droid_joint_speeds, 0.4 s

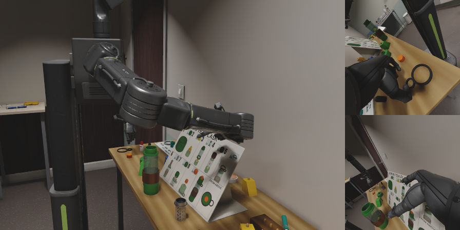R joints 52 68 -69 88 148 -71 -28, 415 -235 299, -63 61 -49, 69 73 2, 78, tips 13 -7 104, 19 81 107, 5 86 105, -8 34 55, -18 33 50. L joints 38 90 -116 99 -10 28 21, 132 404 43, 1 0 -100, -11 99 0, 26, tips 13 -13 91, 13 -66 91, 6 -37 62, -8 -34 56, -18 -32 50. Torso joints 924. Base. Camera 170 -1130 586, 13 96 -24, 99 -13 2

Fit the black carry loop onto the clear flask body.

[0.00, 0.00, 0.00, 0.00, 0.00, 0.00, 0.00, 0.04, 0.000, 0.000, 0.000, 0.000, 0.000, 0.000, 0.000, 0.000, 0.000, 0.000, 0.000, 0.000, 0.000, 0.000, 0.000, -0.02, 0.01, -0.01, 0.02, 0.15, -0.03, -0.06, 0.68, 0.000, 0.000, 0.000, 0.000, 0.000, 0.000, 0.000, 0.000, 0.000, 0.000, 0.000, 0.000, 0.000, 0.000, 0.000, 0.000, 0.000, 0.000, 0.000]
